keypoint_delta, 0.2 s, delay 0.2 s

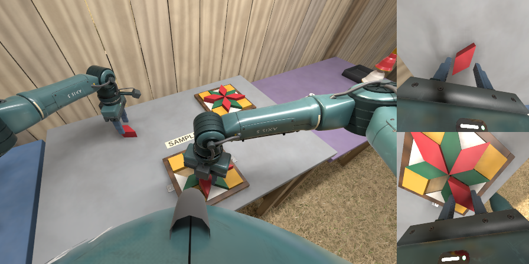R 22 471 241, 0 100 1, 95 0 -32, 37. L -294 488 474, 0 100 0, 5 0 -100, 53. Base. Head -2 48. Camera 541, 0 74 67, 100 0 0

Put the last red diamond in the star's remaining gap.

R499508501536500489466500513 L500510501 B500500500
